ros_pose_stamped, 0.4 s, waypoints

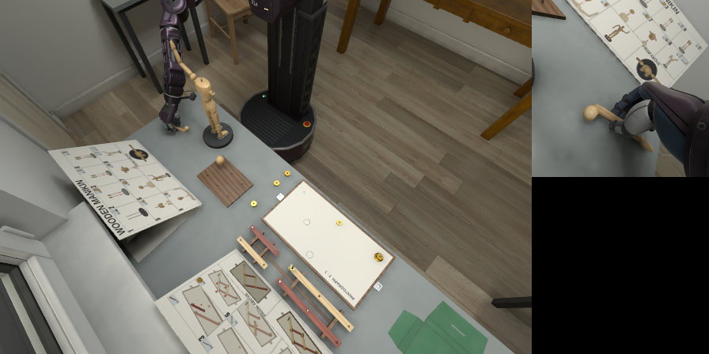R 639 -19 733, 0 2 -100, 99 16 0, 8, tips 12 26 105, 20 46 106, 5 48 105, -8 34 49, -18 33 45. Base. Camera 888 729 1606, -33 -32 -89, -67 74 -2
pose: {position: {x: 0.6389, y: -0.0191, z: 0.7330}, orientation: {x: -0.649, y: -0.761, z: -0.008, w: 0.009}}
gripper: {position: 0.0081}
thumb: {thumb_x: 0.0123, thumb_y: 0.0265, thumb_z: 0.1048}
index: {index_x: 0.0203, index_y: 0.0461, index_z: 0.1059}
middle: {middle_x: 0.0052, middle_y: 0.0481, middle_z: 0.1053}
ring: {ring_x: -0.0082, ring_y: 0.0336, ring_z: 0.0495}
little: {little_x: -0.0177, little_y: 0.0326, little_z: 0.0448}
base: {forward: 0.0000, left: 0.0000, turn_left: 0.000}

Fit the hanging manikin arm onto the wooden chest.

pose: {position: {x: 0.5885, y: -0.0507, z: 0.7630}, orientation: {x: -0.649, y: -0.761, z: -0.009, w: 0.009}}
gripper: {position: 0.0000}
thumb: {thumb_x: 0.0142, thumb_y: 0.0376, thumb_z: 0.1018}
index: {index_x: 0.0183, index_y: 0.0393, index_z: 0.1029}
middle: {middle_x: 0.0045, middle_y: 0.0442, middle_z: 0.1039}
ring: {ring_x: -0.0082, ring_y: 0.0347, ring_z: 0.0481}
little: {little_x: -0.0176, little_y: 0.0336, little_z: 0.0434}
base: {forward: 0.0000, left: 0.0002, turn_left: 0.000}
